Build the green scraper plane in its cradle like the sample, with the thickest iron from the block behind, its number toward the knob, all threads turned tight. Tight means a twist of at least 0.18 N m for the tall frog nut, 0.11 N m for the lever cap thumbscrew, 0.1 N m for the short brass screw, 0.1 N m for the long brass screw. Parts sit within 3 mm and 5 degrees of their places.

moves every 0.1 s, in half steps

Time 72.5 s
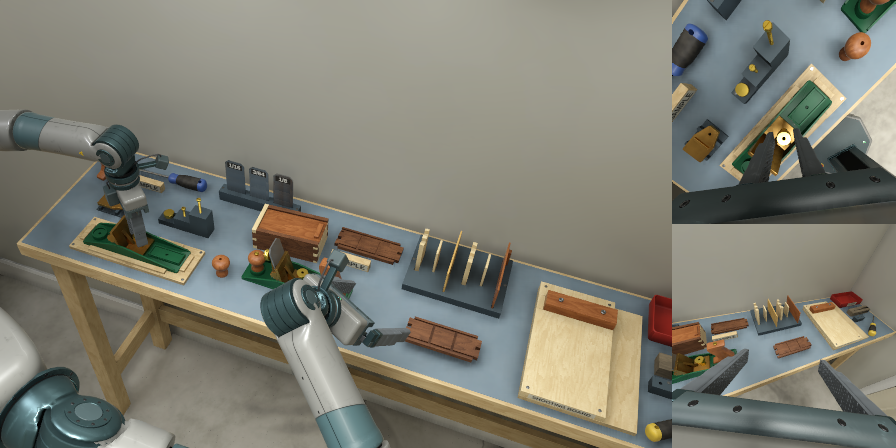C546 R527739432555567550567500426128e521739333 L397784512500600500560500420035e316727533

L497498500500352500500e503498500
L498498499500352500500
L498498499500354500500
L498498499500354500500
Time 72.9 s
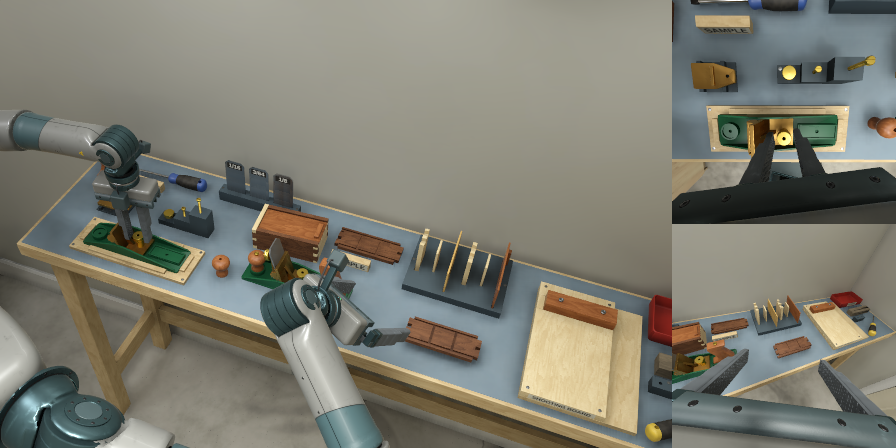C546 R527739432555567550567500426128e521738333 L397784512500600500600500490035e316727533

L498498499500368500465
L498498499500444500500
L498500499500534500500e499494502
L498500499500604500500
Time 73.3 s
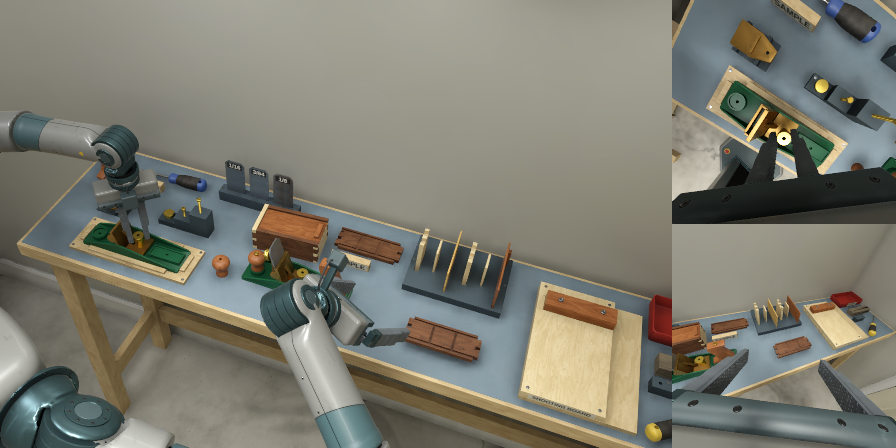C546 R527739432555567550567500426128e521738333 L397784512500600500593500537025e316727533

L498500499500634500500
L498500499500644500500
L498502499500646500500
L498502499500648500500
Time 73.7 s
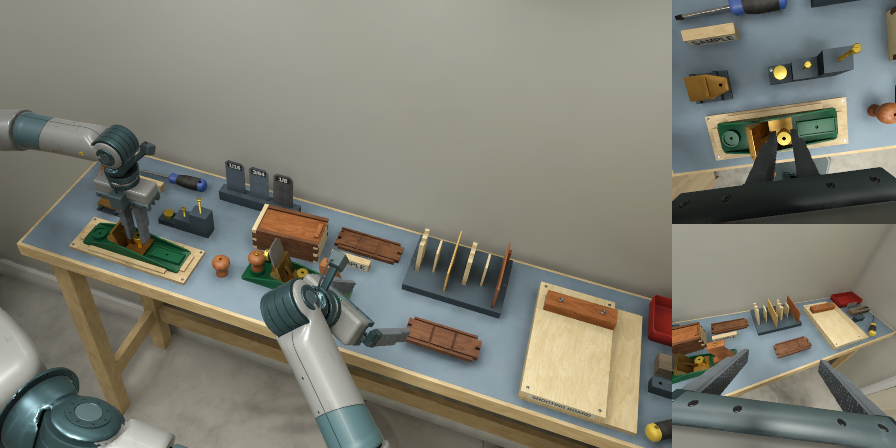C546 R527739432555567550567500426128e521739333 L397784512500600500590500457025e316726533

L498502499501648498500
L498502499501648498500e497498500
L498502499500648500500
L497502500500648500500
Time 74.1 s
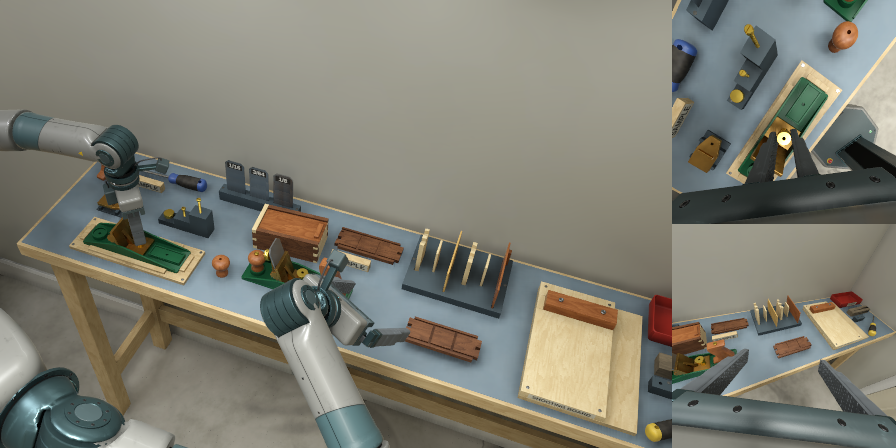C546 R527739432555567550567500426128e521739333 L397784512500600500529500404025e316726533

L497502500500648500500
L497502500500646500500
L497502500500646500500e503500500
L497502500501646498500
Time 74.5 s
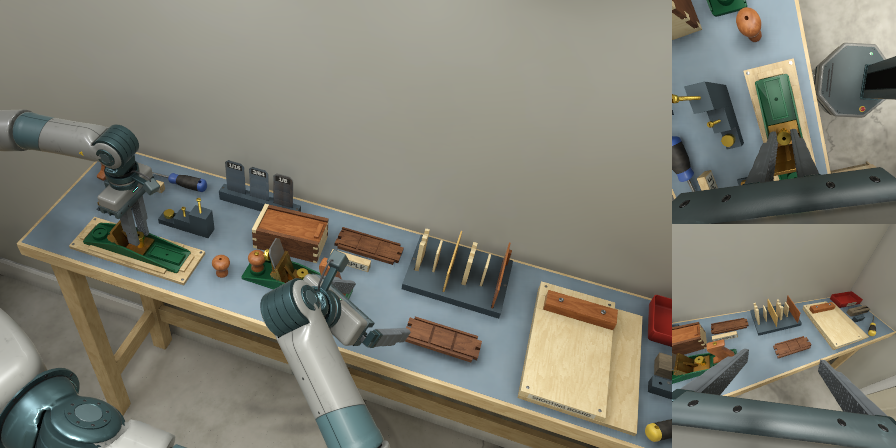C546 R527739432555567550567500426128e521739333 L397784512500600500449500414025e316726533

L497502500501648498500
L497502500501648498500
L497502500503648500500
L497502500503648500500e506496499
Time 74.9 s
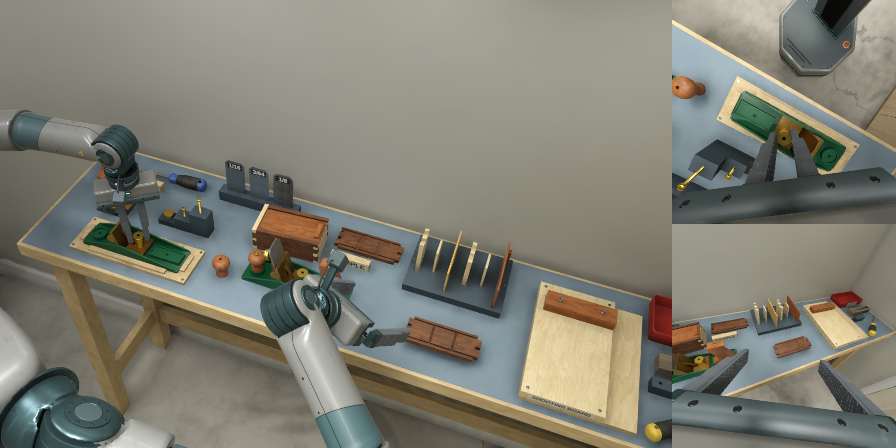C546 R527739432555567550567500426128e521739333 L397784512500600500405500470025e315726533

L497500500503648500500
L497500500500648500500
L497500500500646500500
L497500500500646500500
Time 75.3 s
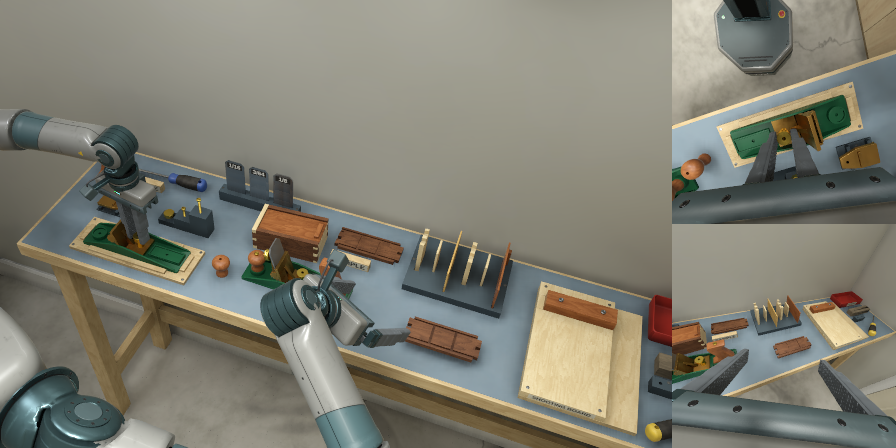C546 R527739432555567550567500426128e521738333 L397784512500600500419500559025e315726533

L498500499500640500500
L498500499500602500500
L498500499500558500500
hold
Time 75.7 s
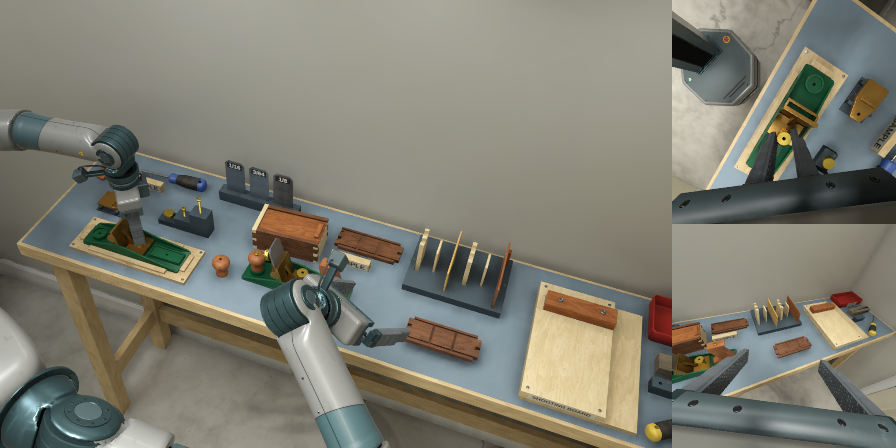C546 R527739432555567550567500426128e521738333 L397784512500600500466500594025e315726533

hold
hold
hold
L498500499500454500510e502492501
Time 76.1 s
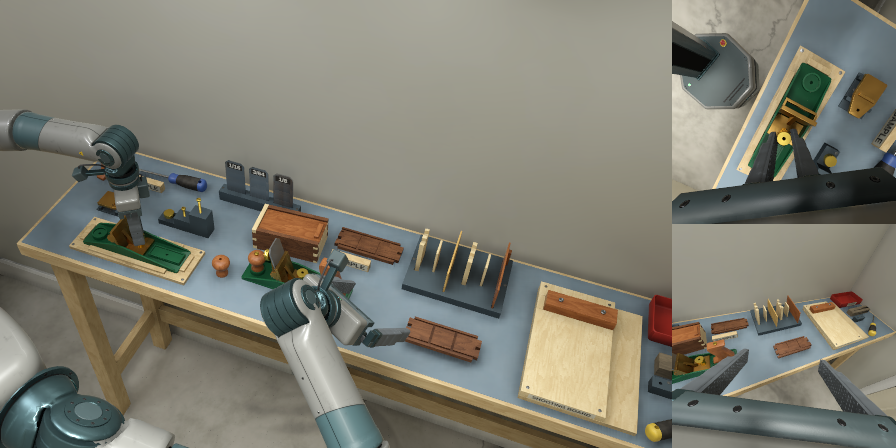C546 R527739432555567550567500426128e521738333 L397784512500600500472500596025e315726533

L498500499500408500500
L498500499500370500500
L498496499500358500500
L497496500500354500500
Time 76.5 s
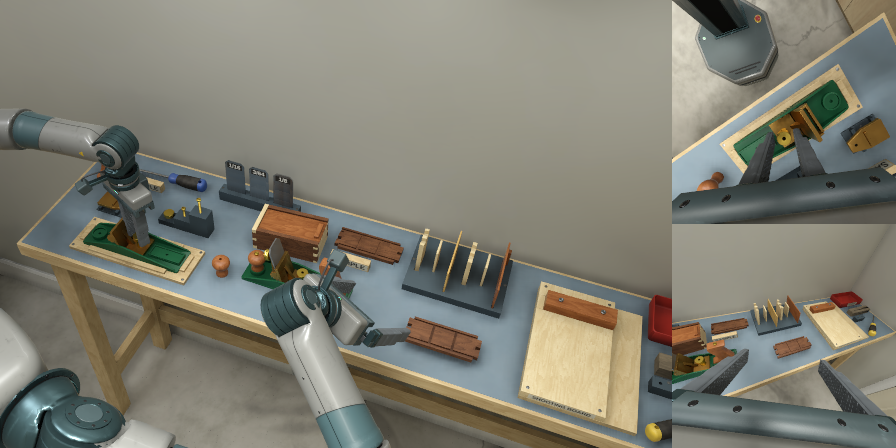C546 R528739432555567550567500426128e521739334 L397784512500600500423500564035e315725533

L497498500500352500500
L497500500500352500500
L498500499500352500500
L498498499500354500500e503498500
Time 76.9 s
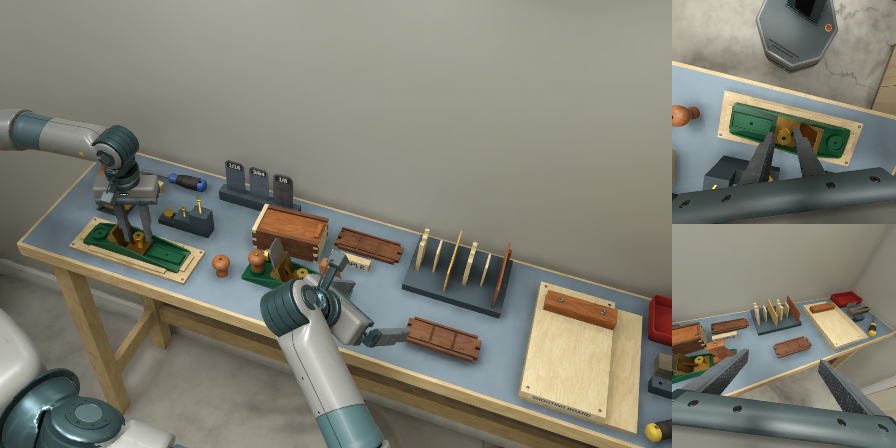C546 R527739432555567550567500426128e521739334 L397784512500600500401500486035e316726533

L498498499500354500500
L498498499501352498500
L497500498501352498500
L498498499500352497500
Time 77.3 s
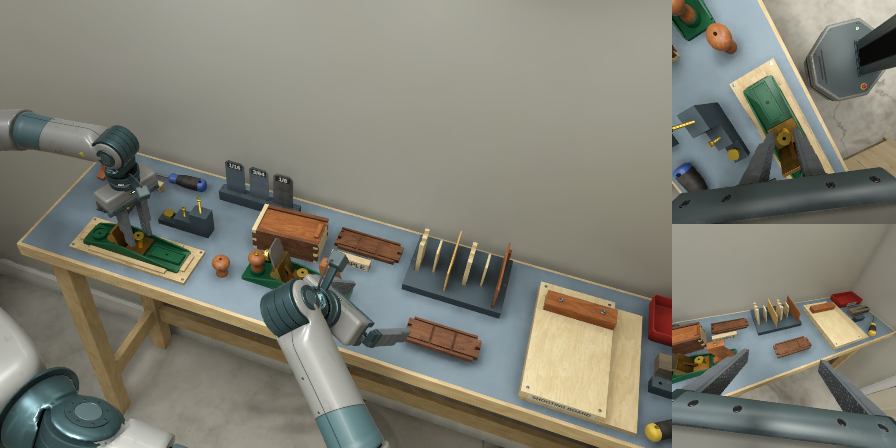C546 R527739432555567550567500426128e521739333 L397784512500600500435500424035e316726533

L497498500498352499500e497500500
L497498500498352499500
L497498500500354500500
L498498499500354500500
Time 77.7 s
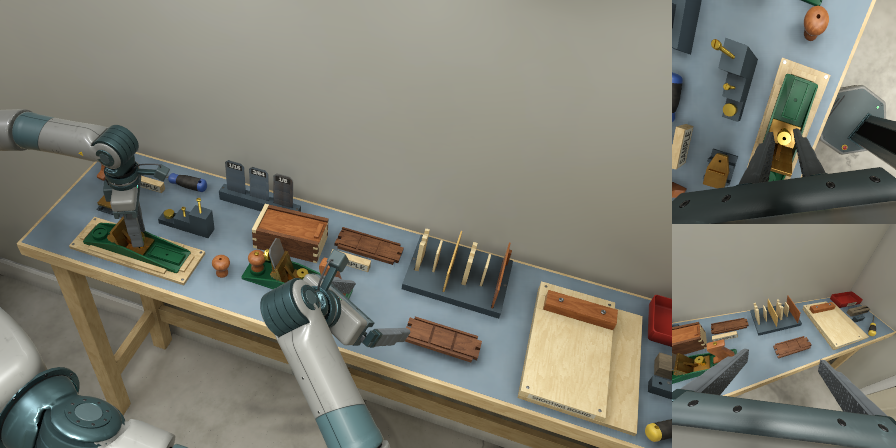C546 R527739432555567550567500426128e521739333 L397784512500600500523500403035e315726533

L498498499500354500500
L498500499500352500500e506500499
L498500499500352500500
L498498499500352500500
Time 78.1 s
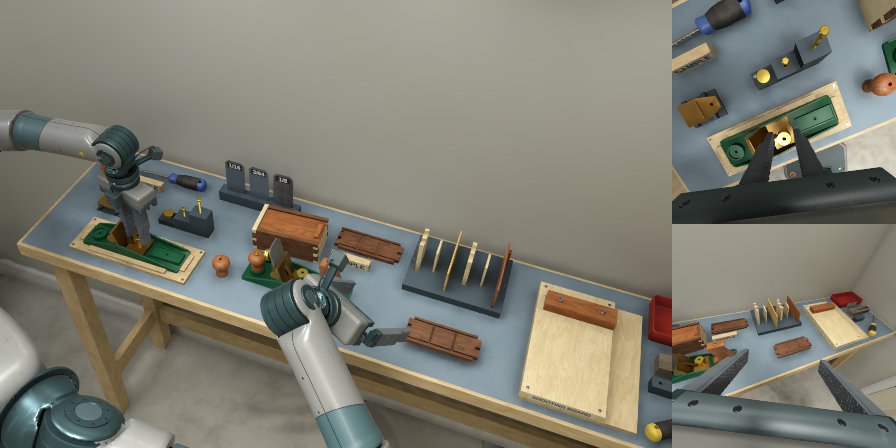C546 R527739432555567550567500426128e521738333 L397784512500600500587500451035e316726533

L497498498500352500500
L498498499500352500500
L498498499500368500465e499498502
L498500499500446500500
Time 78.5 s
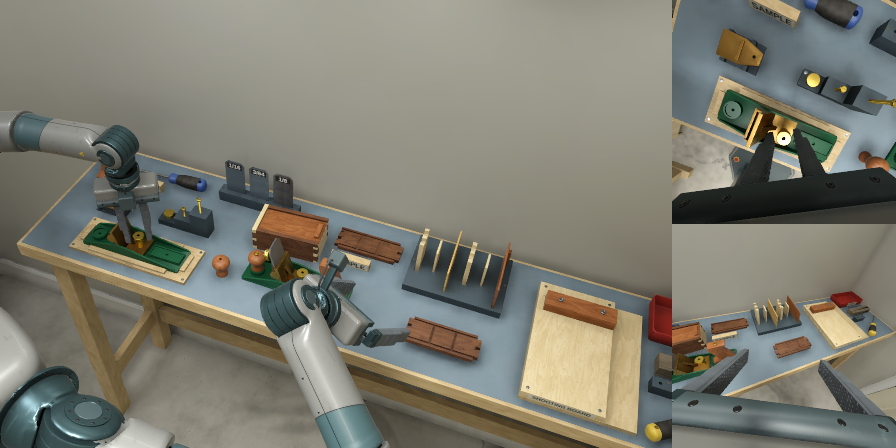C546 R527739432555567550567500426128e521738333 L397784512500600500595500530033e316727533

L496498499500534500500
L497498500500604500500
L497500500500634500500
L497500500501644498500
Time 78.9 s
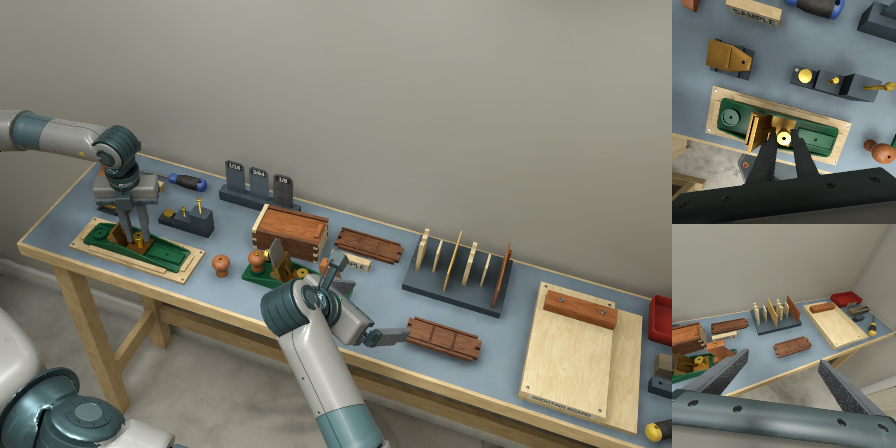C546 R528739432555567550567500426128e521739333 L397784512500600500600500506025e316727533

L497500500501646498500e497498500
L498500499500648500500
L498500499500648500500
L498500499500648500500
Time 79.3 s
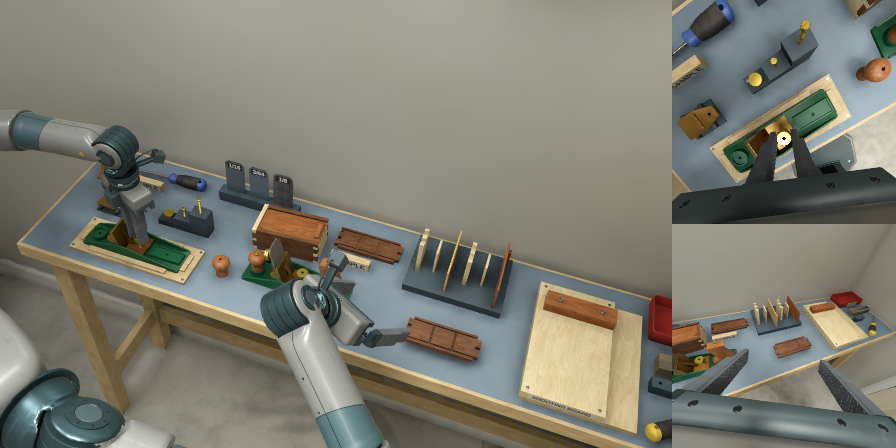C546 R527739432555567550567500426128e521739334 L397784512500600500565500424025e316726533

L498500499500648500500
L498500499500646500500e503498500
L498500499500646500500
L498500499500648500500
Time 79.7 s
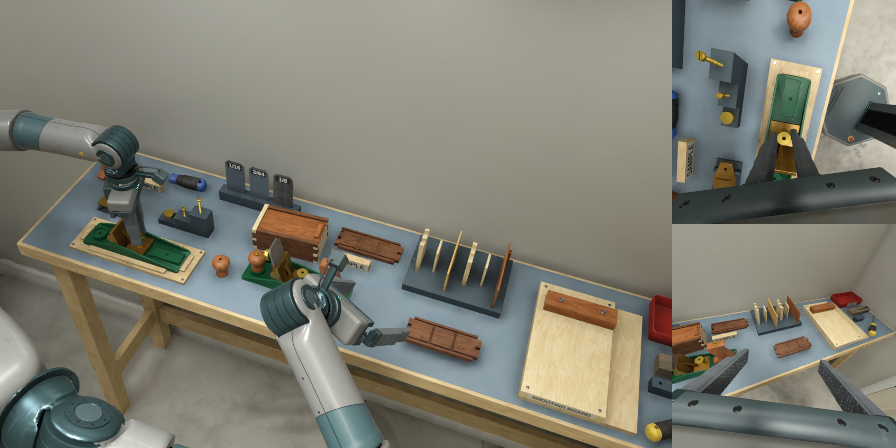C546 R527739432555567550567500426128e521739333 L397784512500600500498500400025e316726533

L498500499500648500500
L498500499501648498500
L498500499501648498500e500496500
L498500499501648498500
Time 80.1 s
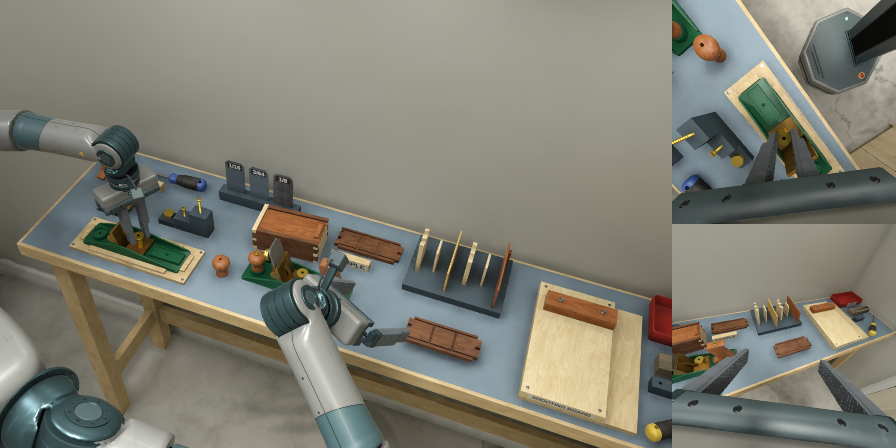C546 R527739432555567550567500426128e521739333 L397784512500600500425500434025e316726533

L498500499500648500500
L498500499500648500500
L498500499500648500500
L498500499500646500500
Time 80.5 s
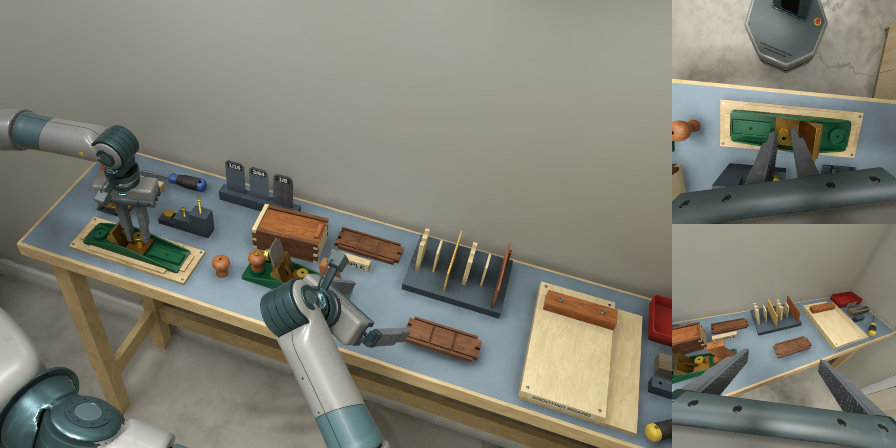C546 R527739432555567550567500426128e521739333 L397784512500600500402500521025e316726533

L498500499501646498500e500498500
L498500499501648498500
L498500499501640498500
L498500499500602500500
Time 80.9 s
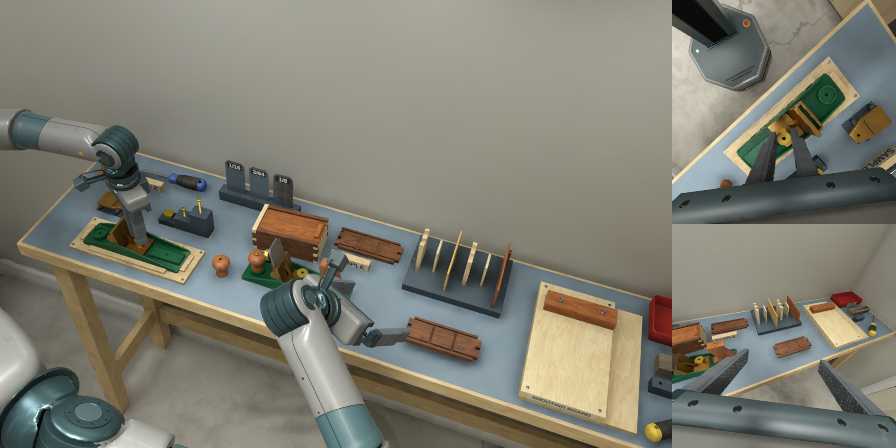C546 R527739432555567550567500426128e521739333 L397784512500600500441500580025e315726533

hold
L498500499500522500500
hold
hold
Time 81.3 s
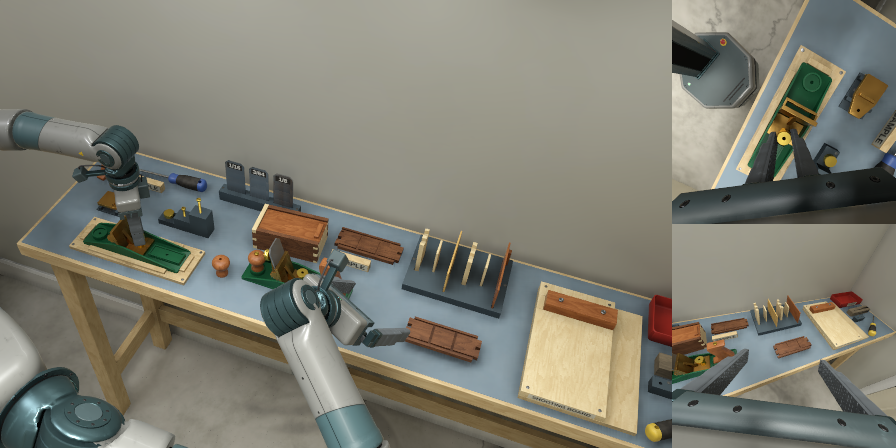C546 R527739432555567550567500426128e521739333 L397784512500600500471500596025e315726533

hold
L498498499500454500510
L498498499500408500500
L498498499500372500500e503500500
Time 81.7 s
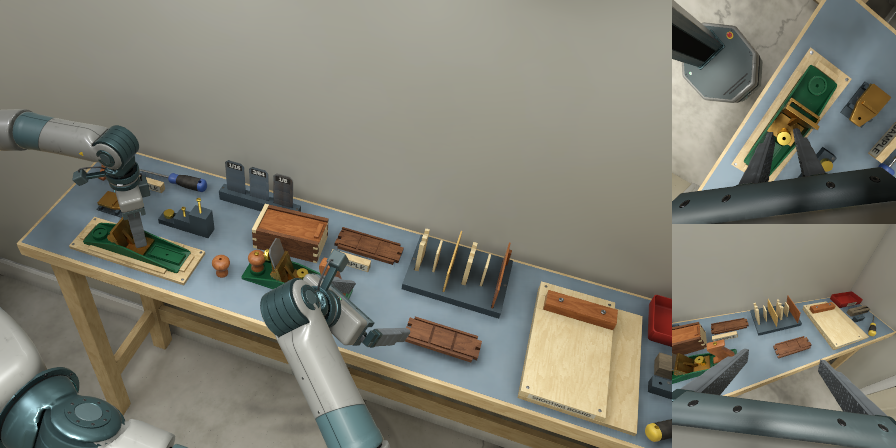C546 R527739432555567550567500426128e521739333 L397784512500600500453500588035e316726533

L497498500500358500500
L497498500500354500500
L496498499500352500500e503498500
L498498499500352500500
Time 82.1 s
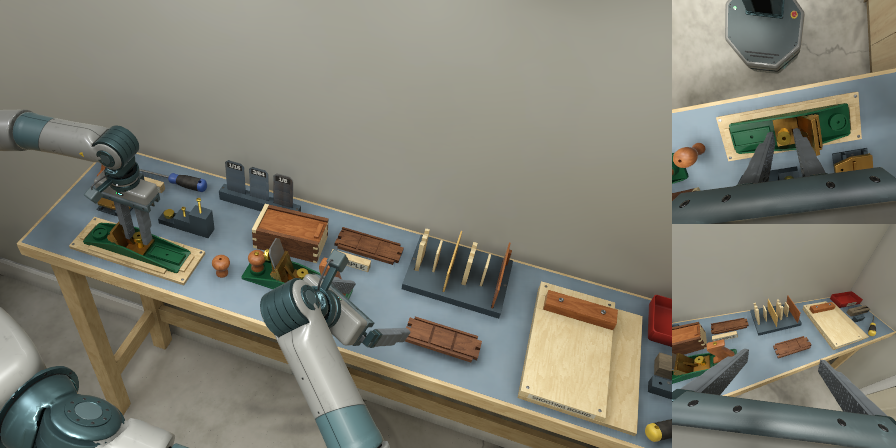C546 R527739432555567550567500426128e521738333 L397784512500600500404500527035e316726533

L498498499500352500500
L498498499498354499500
L497498500498354499500
L497498500500352500500e499496502
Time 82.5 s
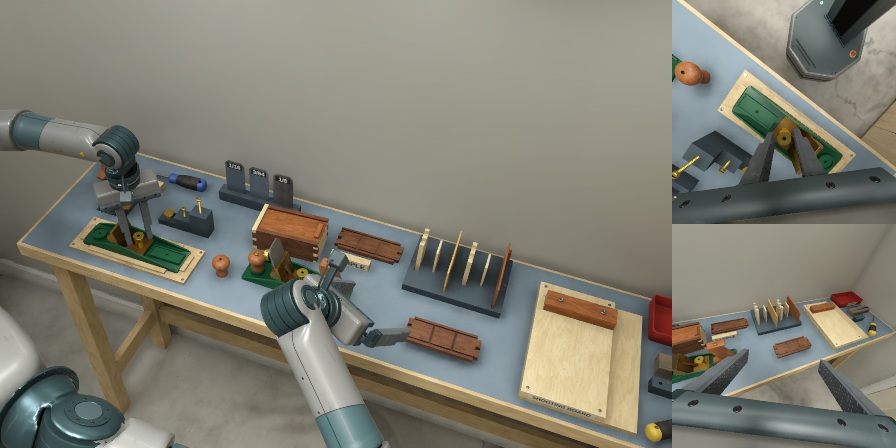C546 R527739432555567550567500426128e521738333 L397784512500600500415500448035e316726533

L498498499500352500500
L498498499500352500500
L498498499500354500500
L497498498500354500500
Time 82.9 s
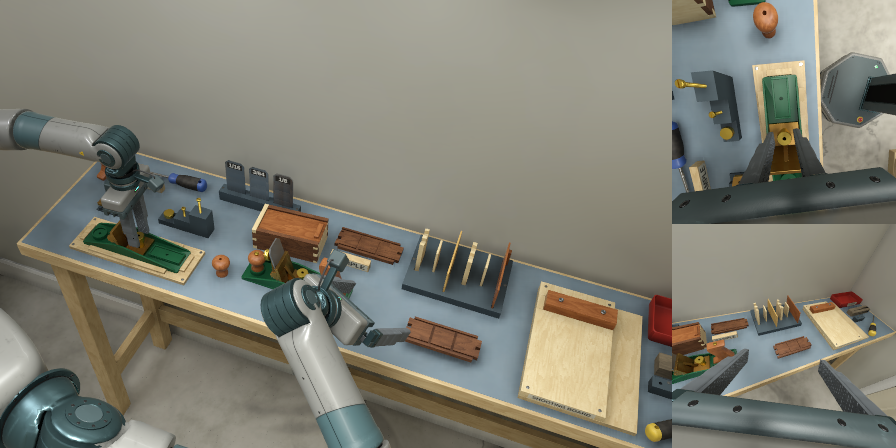C546 R528739432555567550567500426128e521739334 L398784512500600500471500404035e316726533

L497500498500352500500
L497500498500352500500
L498500499500352500500
L497498500500352500500e497498500
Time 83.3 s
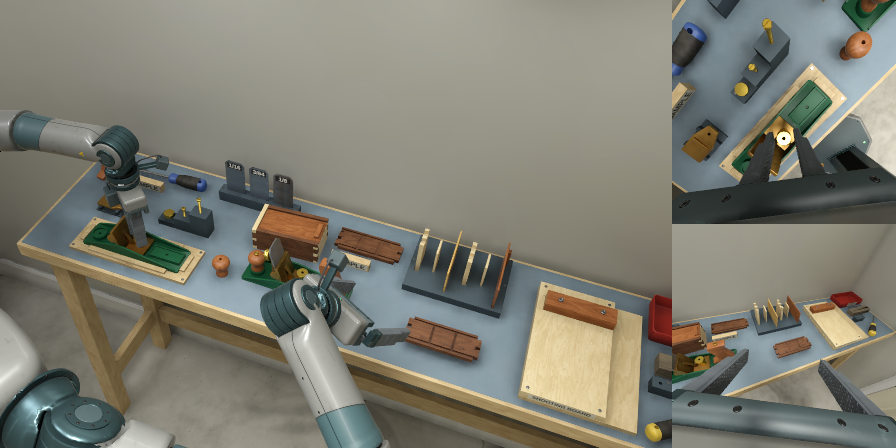C546 R527739432555567550567500426128e521739334 L397784512500600500560500420035e316727533

L497498500500352500500
L497498500500354500500
L498500499500354500500
L498498499500354500500
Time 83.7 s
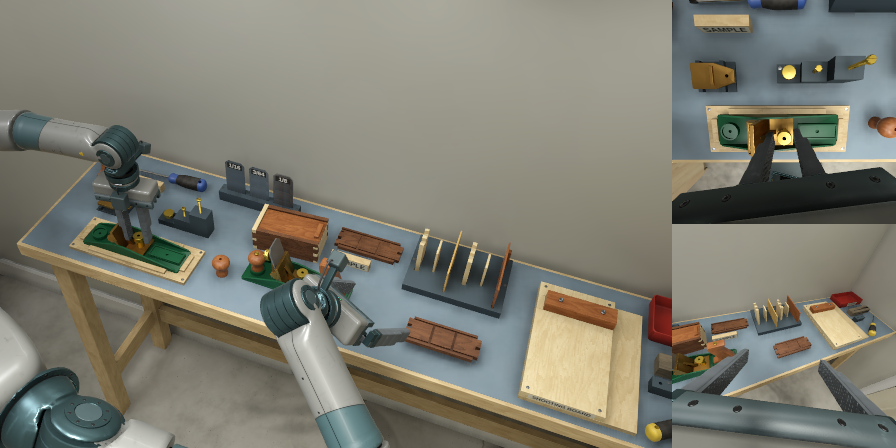C546 R527739432555567550567500426128e521739333 L397784512500600500599500490035e315727533

L498498499500368500465
L498498499500444500500
L498498499500532500500e503498500
L498500499500602500500
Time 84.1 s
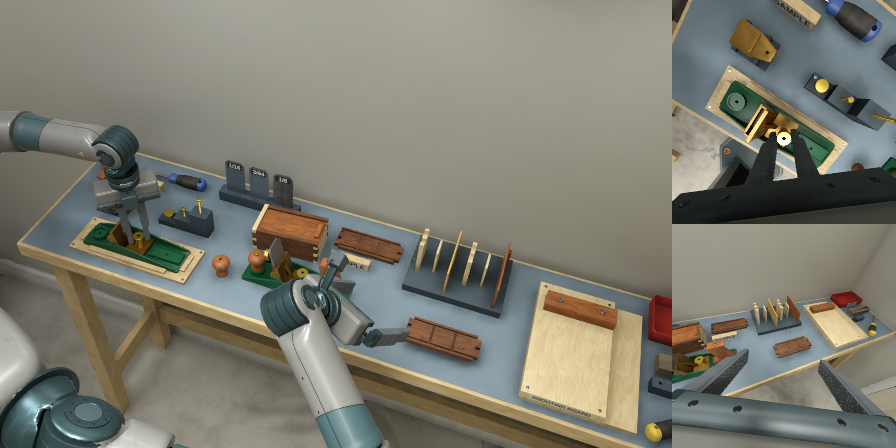C546 R527739432555567550567500426128e521739333 L397784512500600500595500532025e316727533

L498500499501634498500
L498500499501644498500
L498500499501648498500
L498500499501648498500e503498500
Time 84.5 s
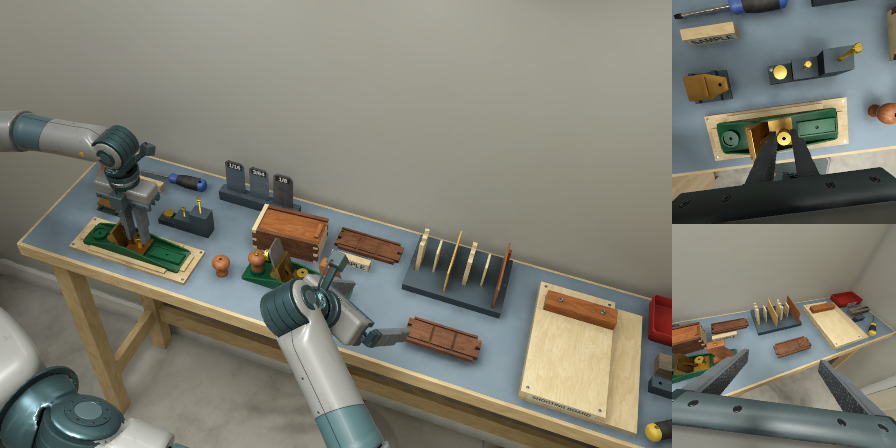C546 R527739432555567550567500426128e521738333 L397784512500600500594500467025e316727533

L498500499501648498500
L498500499500648500500
L498500499500648500500
L498500499500648500500e499496502
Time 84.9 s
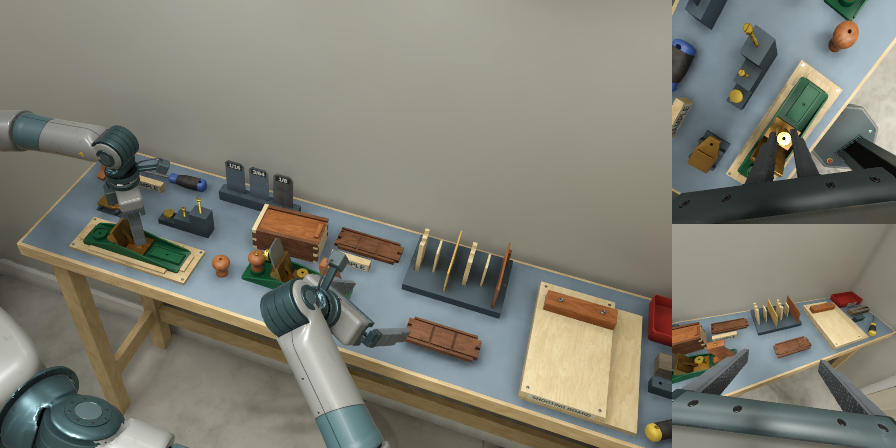C546 R527739432555567550567500426128e521738333 L397784512500600500529500404025e316727533

L498500499500646500500
L498500499501646498500
L498500499501648498500
L498500499501648498500
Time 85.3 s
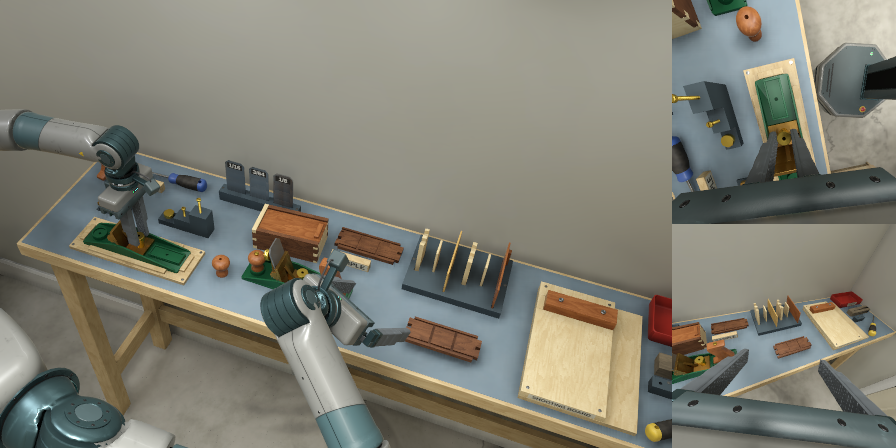C546 R527739432555567550567500426128e521739334 L397784512500600500449500414025e315726533

L498500499501648498500
L498500499501648498500e500494500
L498500499503648500500
L498500499503648500500
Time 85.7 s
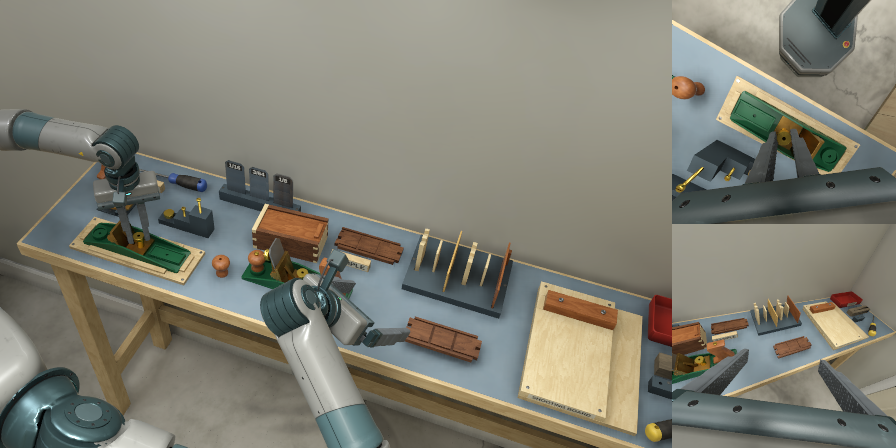C546 R527739432555567550567500426128e521739333 L397784512500600500402500480025e315726533

L498500499500646500500
L498500499500646500500
L498500499500648500500
L498500499500648500500
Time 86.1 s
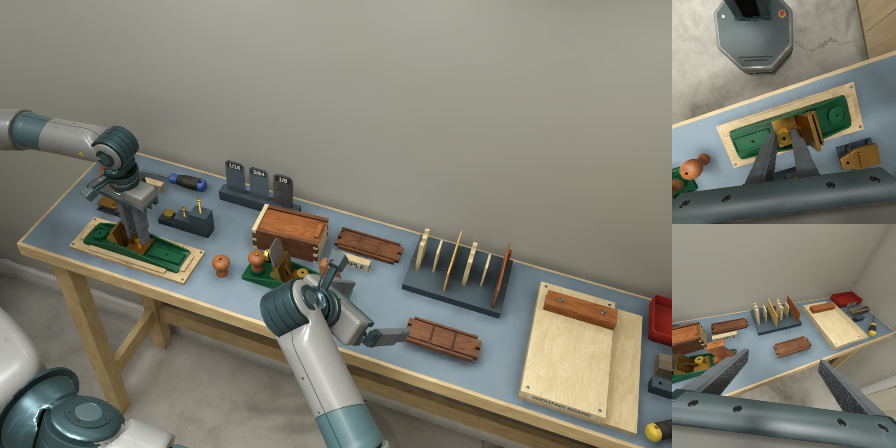C546 R527739432555567550567500426128e521739333 L397784512500600500419500558025e315726533

L498500499500640500500e503498500
L498500499500602500500
hold
hold
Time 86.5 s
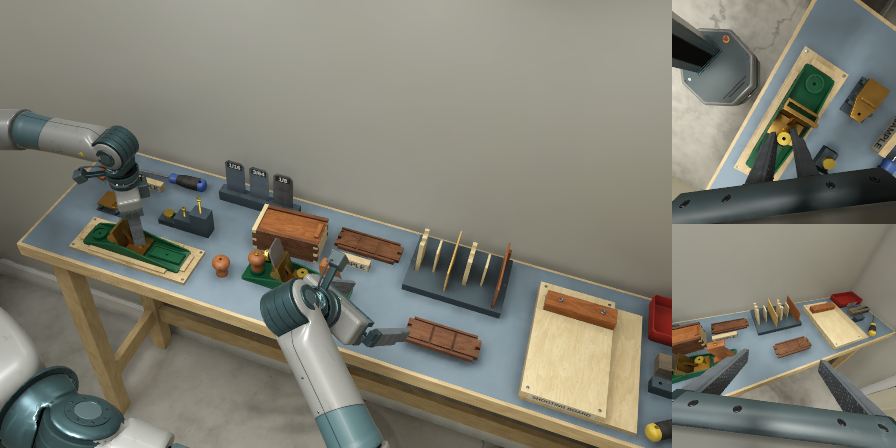C546 R527739432555567550567500426128e521738333 L397784512500600500469500595025e315725533

hold
hold
hold
L498498499500456500510
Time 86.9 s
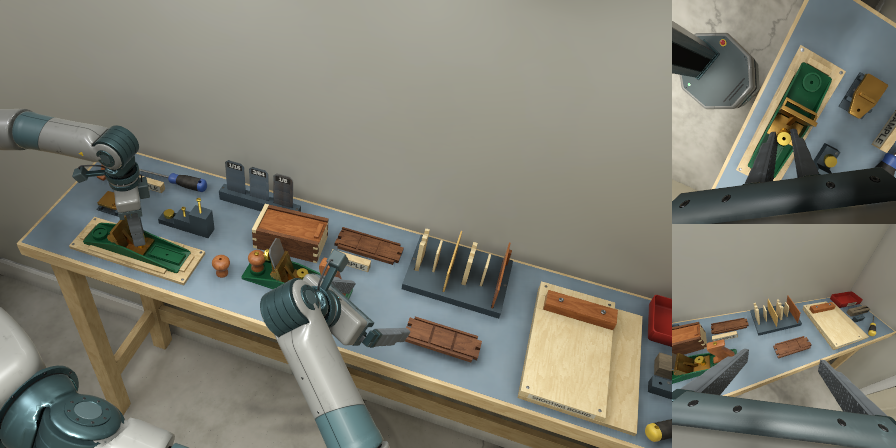C546 R527739432555567550567500426128e521738333 L397784512500600500472500596025e315725533

L498498499500412500500
L498498499500376500500
L497498500500364500500
L497498500500360500500
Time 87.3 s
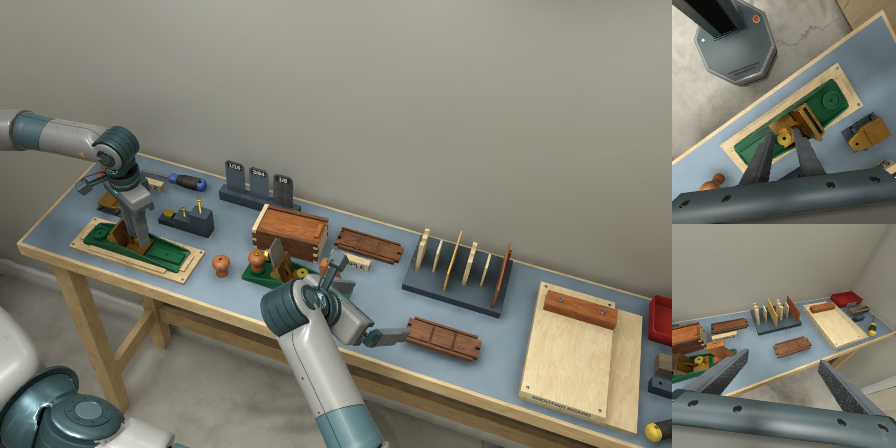C546 R527739432555567550567500426128e521738333 L397784512500600500425500566035e316726533

L497498500500358500500e503498500
L498498499500358500500
L498498499500358500500
L498498499500358500500
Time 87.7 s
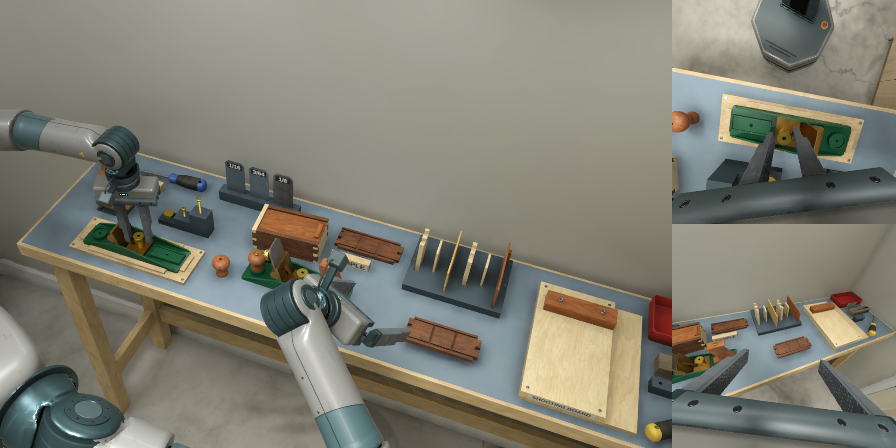C546 R527739432555567550567500426128e521738332 L397784512500600500400500502035e316726533

L498498499500358500500
L497498500500358500500
L496498499501360498500e500500500
L497500498501360498500
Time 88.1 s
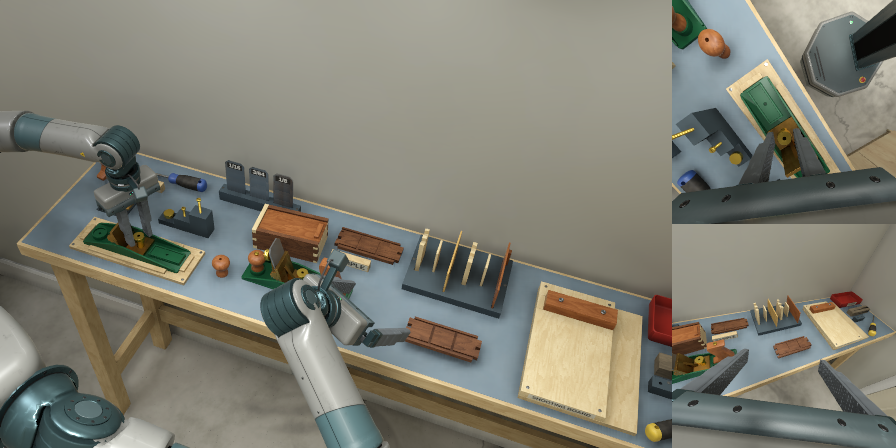C546 R527739432555567550567500426128e521738332 L397784512500600500436500423035e316727533

L497500498501358498500
L498498499498358499500
L498498499498358499500
L497498500498358499500e497500500
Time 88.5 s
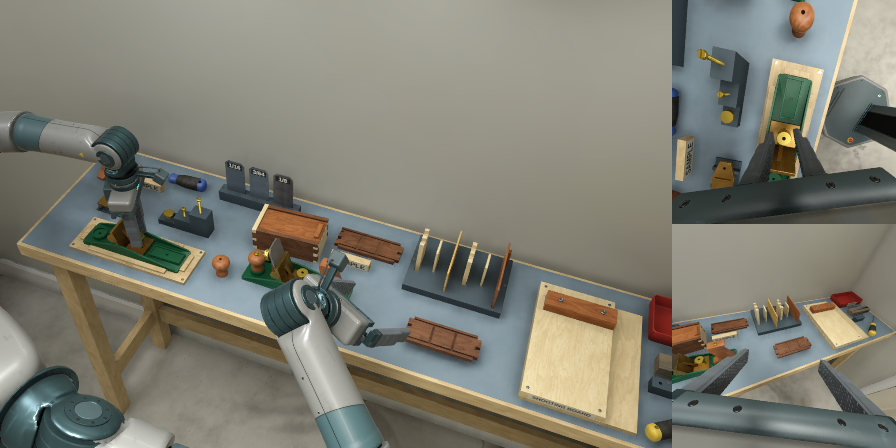C546 R527739432555567550567500426128e521738333 L397784512500600500501500400035e316727533

L498500499500358500500
L498498499500358500500
L498498499500360500500
L498498499500360500500
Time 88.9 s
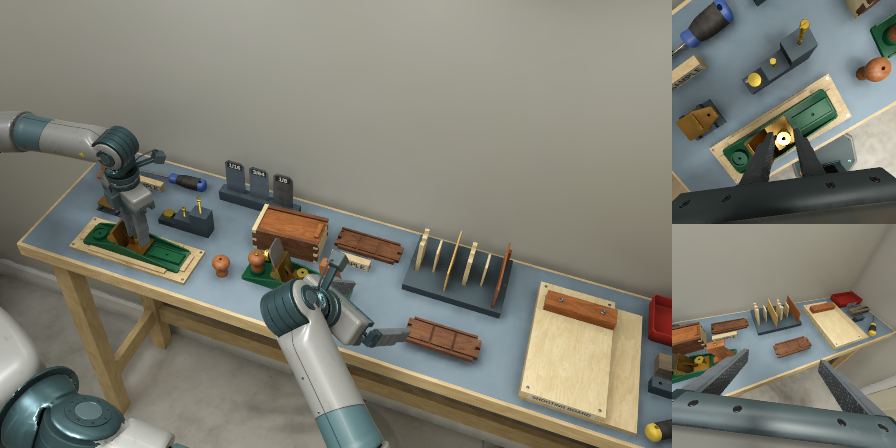C546 R527739432555567550567500426128e521738333 L397784512500600500572500431035e316727533

L497498500500358500500
L498498499500358500500e503500500
L498498499500372500465
L498498499500448500500
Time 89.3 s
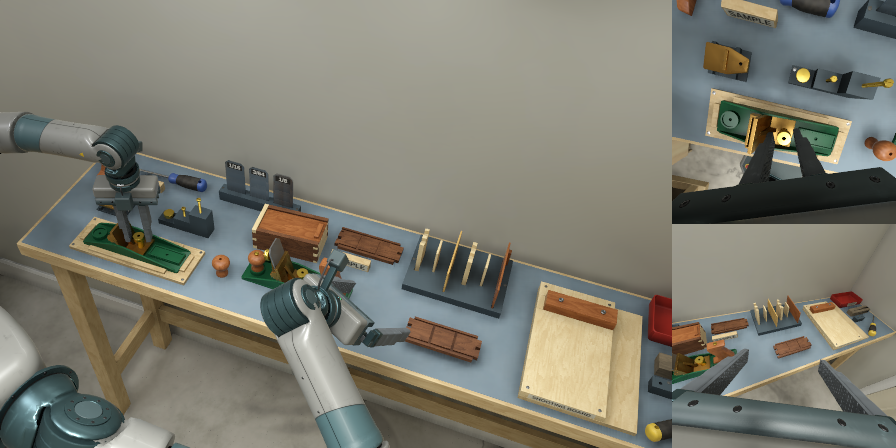C546 R527739432555567550567500426128e521738333 L397784512500600500599500512033e316728533

L497500498500532500500
L498500499500600500500
L498500499500630500500
L498500499500638500500
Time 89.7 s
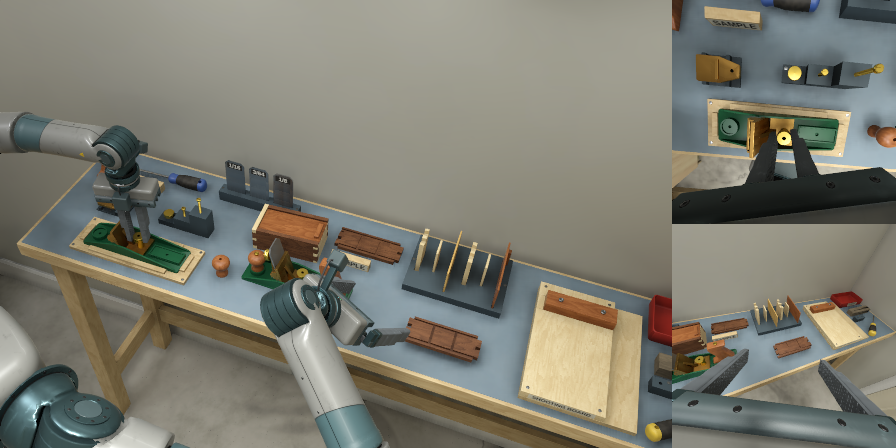C546 R527739432555567550567500426128e521738332 L397784512500600500598500479025e316728533

L498500499500640500500e499494502
L498500499500642500500
L498500499500642500500
L498500499500642500500
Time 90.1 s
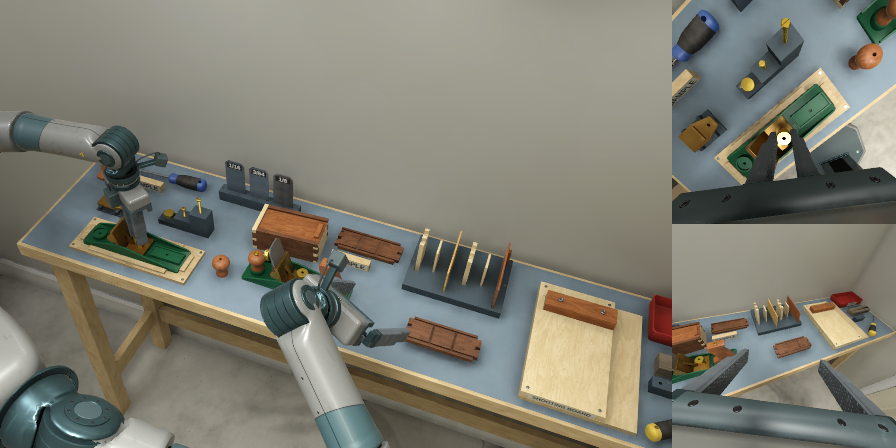C546 R527739432555567550567500426128e521738333 L397784512500600500562500421025e316727533

L498500499500642500500
L498500499500642500500
L498500499500642500500e499494502
L498500499500642500500
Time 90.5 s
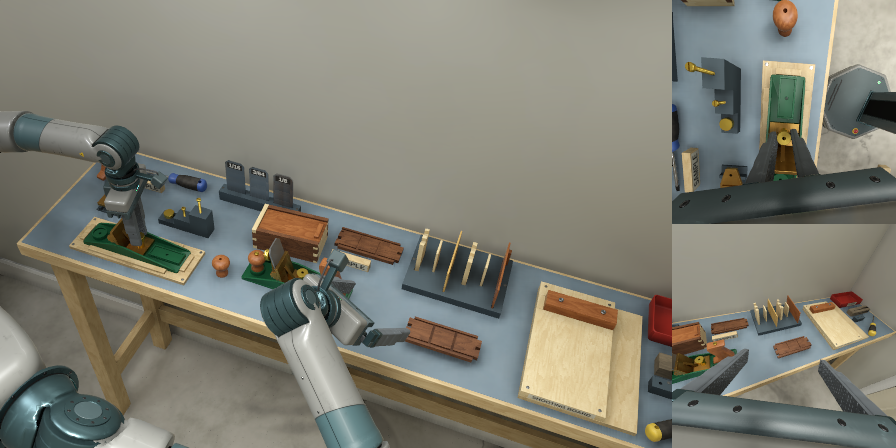C546 R527739432555567550567500426128e521738333 L397784512500600500477500403025e316727533

L498500499500642500500
L498500499500642500500
L498500499501640498500
L498500499501640498500
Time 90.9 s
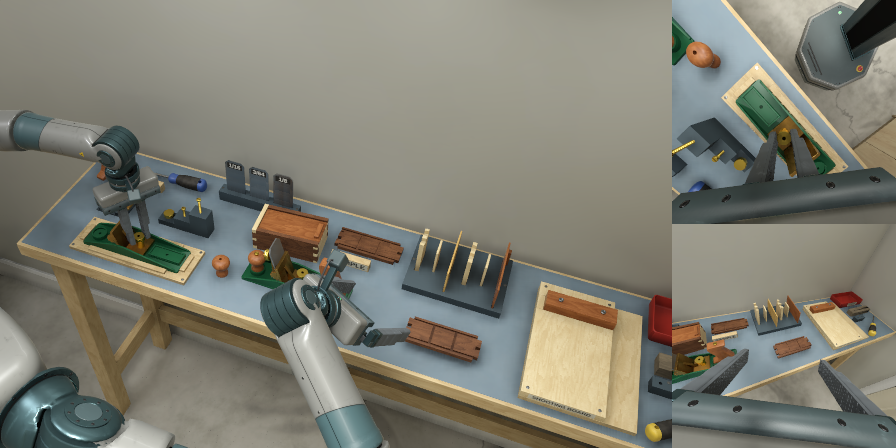C546 R527739432555567550567500426128e521739333 L397784512500600500420500440025e316726533

L498500499500642500500e503496500
L498500499500642500500
L498500499500642500500
L498500499500642500500
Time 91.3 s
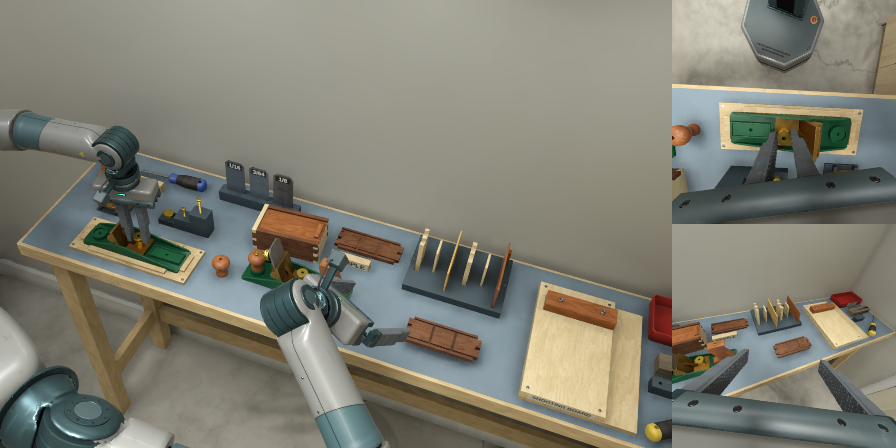C546 R527739432555567550567500426128e521738333 L397784512500600500403500525025e316726533

L498500499500642500500
L497500500501644498500
L498498499501636498500e500496500
L498498499500598500500
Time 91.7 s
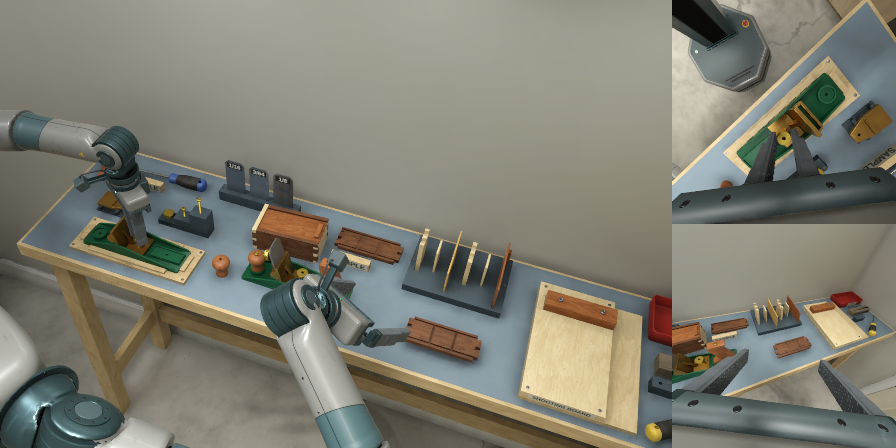C546 R527739432555567550567500426128e521738333 L397784512500600500441500581026e315726533

L498498499500556500500
hold
hold
hold
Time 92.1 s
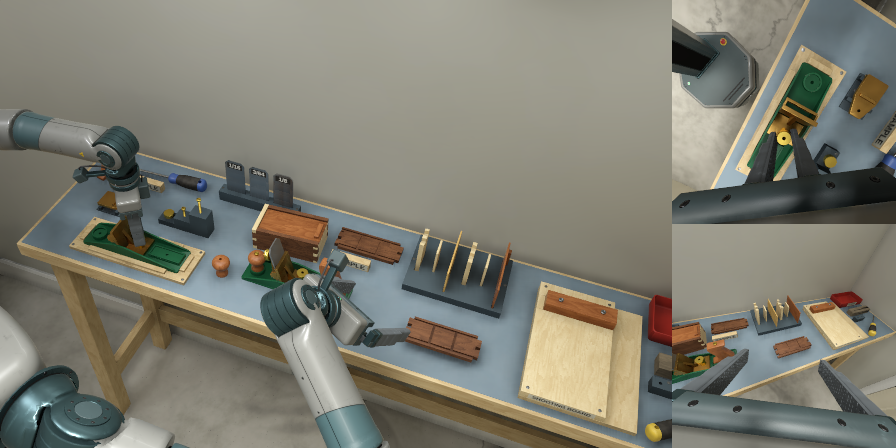C546 R527739432555567550567500426128e521738333 L397784512500600500471500596025e315726533

hold
L498498499500502500510
hold
hold
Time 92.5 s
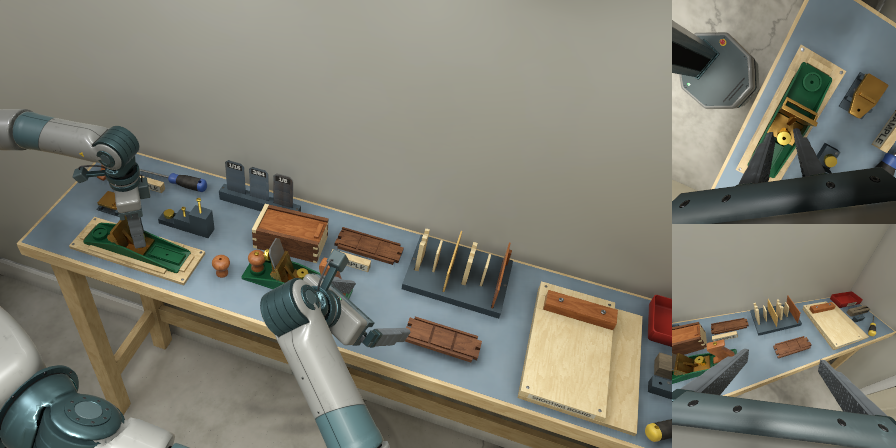C546 R527739432555567550567500426128e521738333 L398784512500600500472500596035e316725533

hold
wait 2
L496474499
L496448499
L497426500
